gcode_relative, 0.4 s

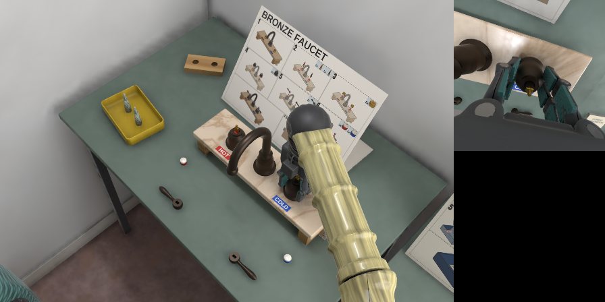R 606 -532 113, 0 0 -100, -50 -87 0, 43. Camera -13 -563 1129, 54 18 -82, 29 -96 -1

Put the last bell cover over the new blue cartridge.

G91 G1 X0.0 Y0.3 Z-5.6 A0.0 B0.0 C0.0 S33.9
